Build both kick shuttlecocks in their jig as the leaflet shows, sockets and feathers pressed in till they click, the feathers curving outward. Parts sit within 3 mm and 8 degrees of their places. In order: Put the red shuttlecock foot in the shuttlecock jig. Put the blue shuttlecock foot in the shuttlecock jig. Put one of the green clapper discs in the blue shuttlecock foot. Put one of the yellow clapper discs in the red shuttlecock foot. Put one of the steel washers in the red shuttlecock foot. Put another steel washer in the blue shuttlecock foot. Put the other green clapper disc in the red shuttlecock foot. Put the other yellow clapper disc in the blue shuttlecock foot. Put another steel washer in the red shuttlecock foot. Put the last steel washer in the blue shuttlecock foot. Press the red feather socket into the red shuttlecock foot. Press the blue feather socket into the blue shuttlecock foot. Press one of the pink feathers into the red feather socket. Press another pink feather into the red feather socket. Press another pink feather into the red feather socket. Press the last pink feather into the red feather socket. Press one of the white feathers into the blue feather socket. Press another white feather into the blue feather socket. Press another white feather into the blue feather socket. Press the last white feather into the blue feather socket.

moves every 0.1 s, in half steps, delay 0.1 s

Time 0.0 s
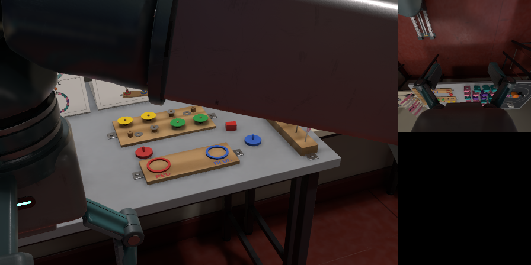C532 R472568304500600500405500468096e496516302

hold
B504500500
B515500500
B530500500
B544500500
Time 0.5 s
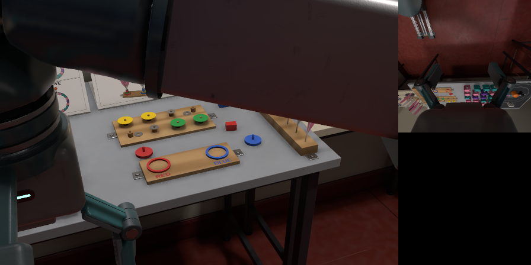C532 R470568309500600500405500468096e494516307

B555500500
B560500500
B561501501
B558501501
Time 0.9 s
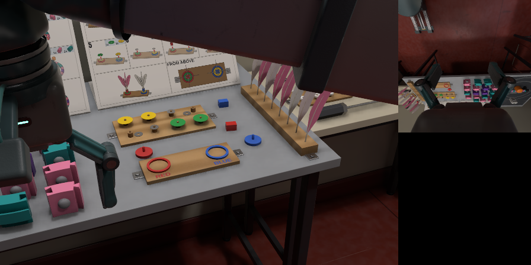C532 R462568332500600500405500468096e486516330

B551500500
B540499500
B526500500
hold
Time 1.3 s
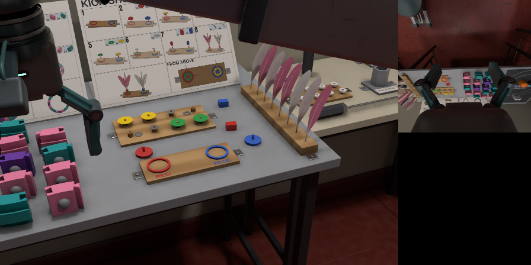C532 R456568349500600500405500467096e480516346

hold
hold
hold
hold
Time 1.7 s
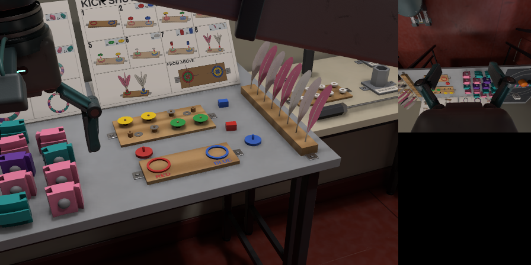C532 R456568348500600500405500467096e480516346

hold
hold
hold
hold
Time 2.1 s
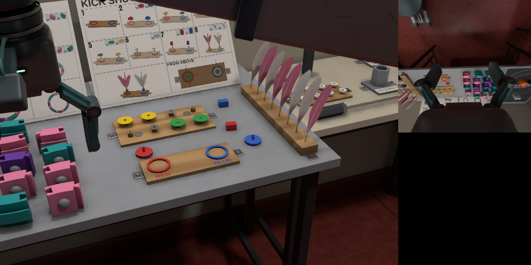C532 R456568349500600500405500467096e480516346

R502498518
R502498539
R505496579
R506494609
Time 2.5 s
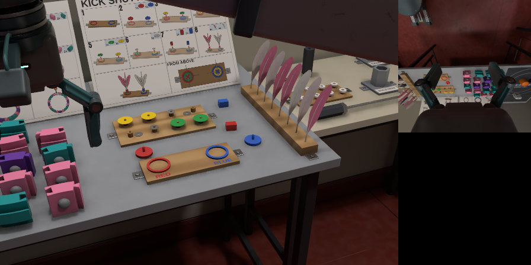C532 R456568354500600500405500467096e480516351

R510492634
R510492647500500500460
R512492652500500500460
R511492654500500500460
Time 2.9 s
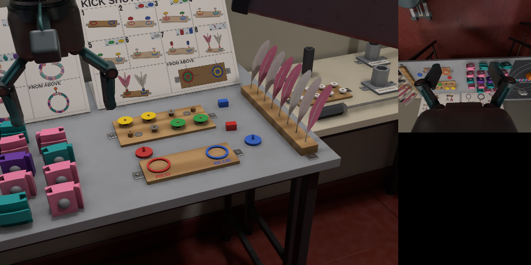C532 R458567376500600499405500467095e481515370

R511492654502500501460
R510496651502500501460
R509514642502500501460
R510538634501500498462
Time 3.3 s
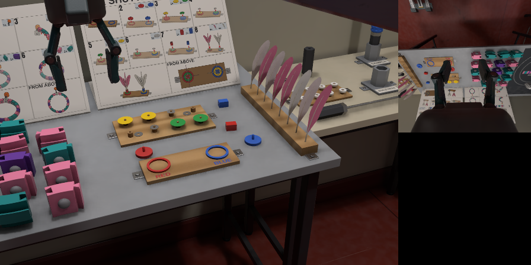C532 R459566397500600500405500467052e482514386

R509568621
R508592612
R508606605
R507614601502500501500
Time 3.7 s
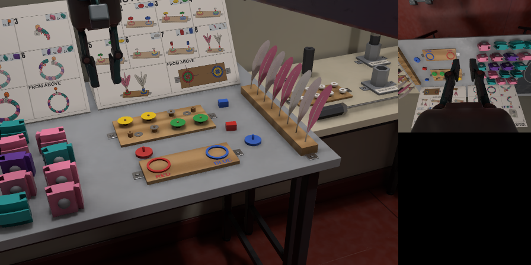C532 R460576416501600499405500467022e482521403

R508614599
R508616599
R507616601
R507616601
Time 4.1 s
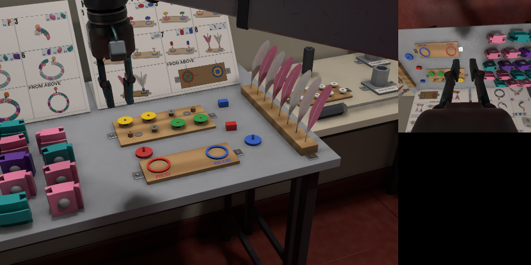C532 R461595432500600500406500467022e483537417

R507616601
R506616598
R507616601
R506614598
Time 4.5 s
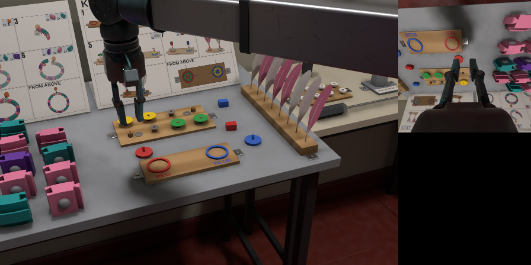C532 R463615450500600500405500467022e483557435

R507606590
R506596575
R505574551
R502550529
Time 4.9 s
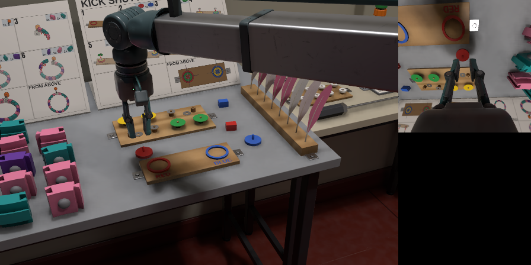C532 R463630461500600500405500467022e483568445

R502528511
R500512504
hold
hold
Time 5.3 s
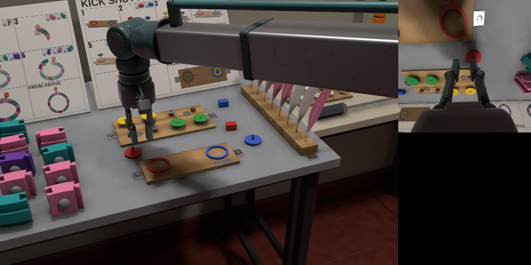C532 R464635464500600500405500467022e483574449

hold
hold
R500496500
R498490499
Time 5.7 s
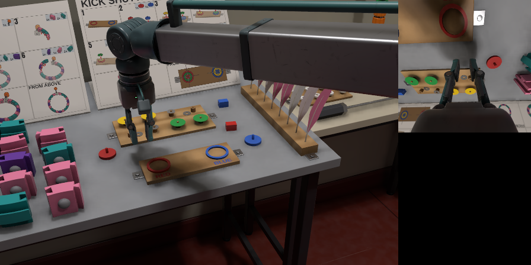C532 R464635464500600500405500467022e483574449

R492480499
R482476497
R457482495
R434496493
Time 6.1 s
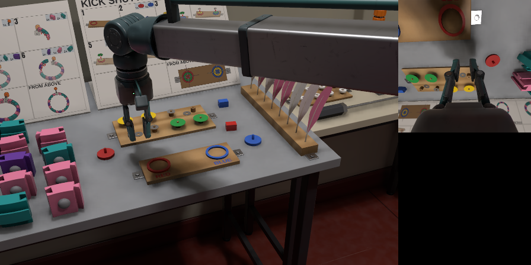C532 R461631464500600500405500467022e481571448

R422516492
R426530492
R447534493
R471528498
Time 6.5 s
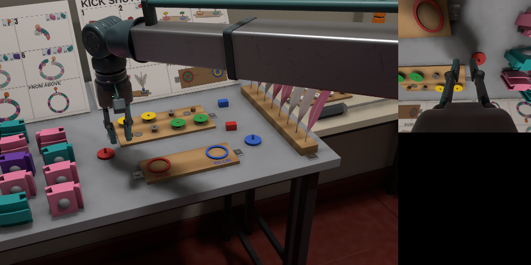C532 R450635462500600500406500467022e470574448

R487516500
hold
R498502499
hold
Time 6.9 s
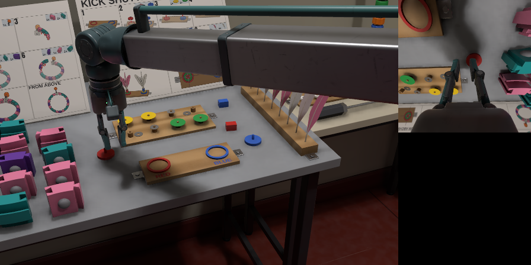C532 R448637462500600500405500467022e468576448

hold
R500494500
R498488499
R492480499
R484478498
R473488498
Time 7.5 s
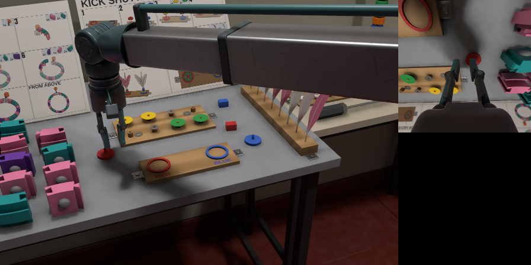C532 R448635462500600500405500467022e467574448

R466504500
R470518500
R478522501
hold
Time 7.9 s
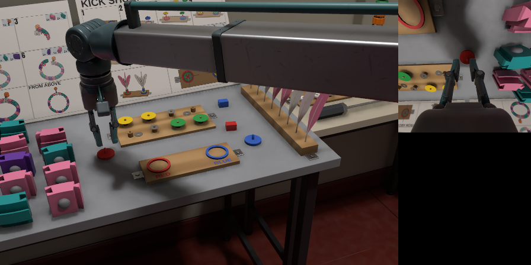C532 R443635462500600500405500467022e464574448

hold
R500502500
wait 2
R500510500
R500518500
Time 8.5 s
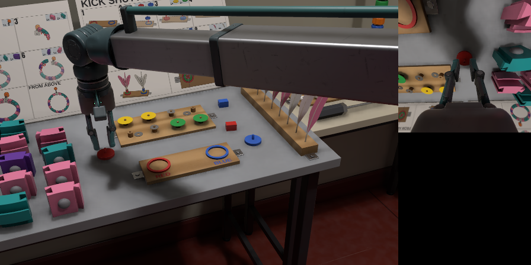C532 R442637462500600500405500467022e462576448

R500526500499500502500
R500526500
R502520501
hold
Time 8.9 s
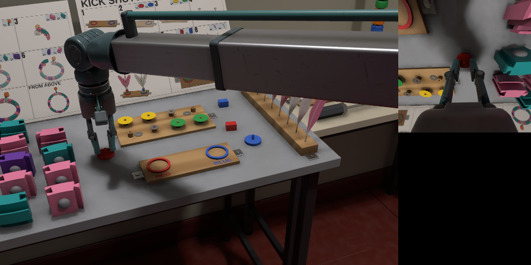C532 R442640462500600500405500467022e463579448

hold
R500502500500500500478
hold
hold
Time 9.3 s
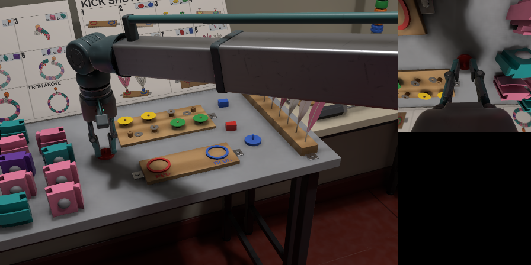C532 R442641462499600500405499467022e463580448

hold
hold
hold
hold
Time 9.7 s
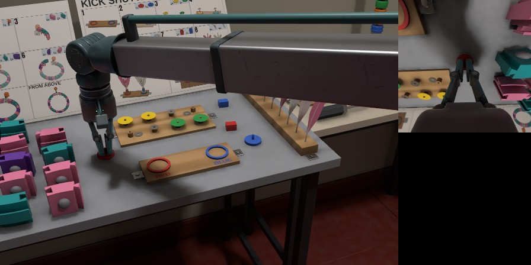C532 R442641462499600500405499467005e463580448

hold
R500498500
R500494500
R503488499
R508478496
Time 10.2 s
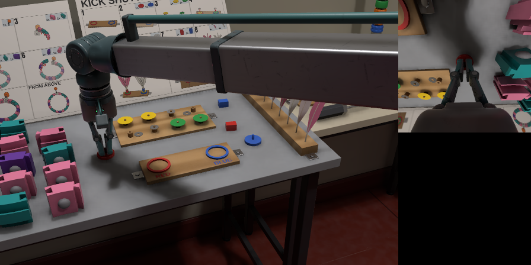C532 R442641462499600500405499467004e463580448

R521468491
R546464479
R575466466
R601472452
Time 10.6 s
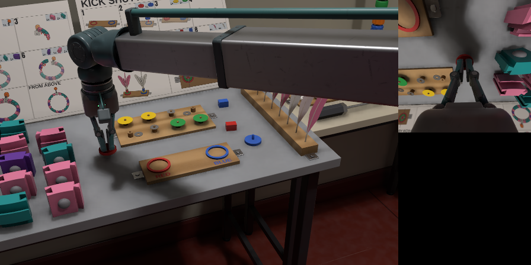C532 R446636460499600500405499467004e469575445

R616478445
R619488444
R611494447
R587500460
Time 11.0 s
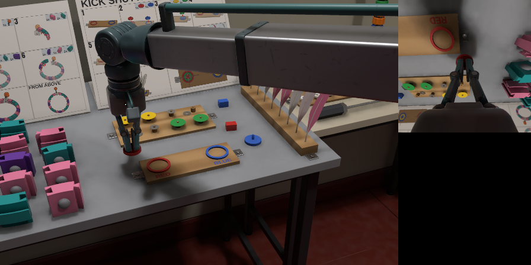C532 R464633452499600500405499467004e487573436

R559504473
R533504487
hold
hold
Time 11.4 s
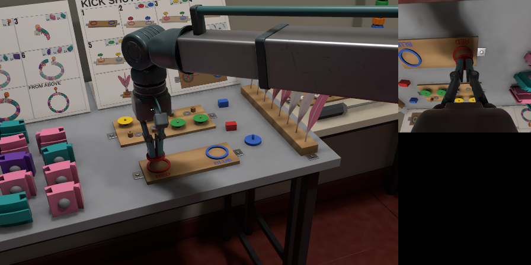C532 R474633448499600500405499467004e494573433

hold
hold
R501502498
R501506498
R501514498
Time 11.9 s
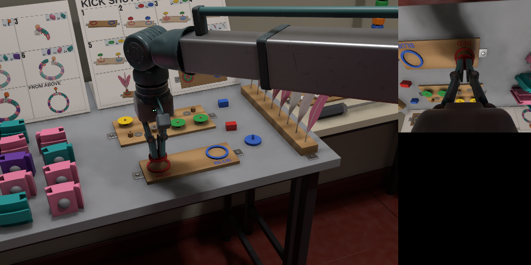C532 R474634447499600500405499467004e494573433

R501522498
R501528498
R501526498
R500518500
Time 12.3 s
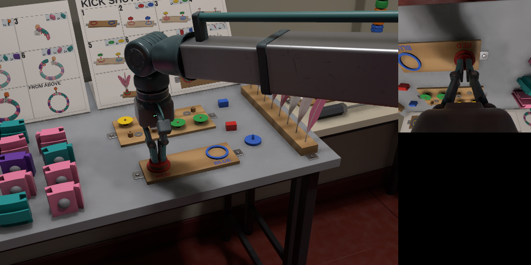C532 R474638447499600500405499467004e494576433

hold
hold
R499506502
R499506502
hold
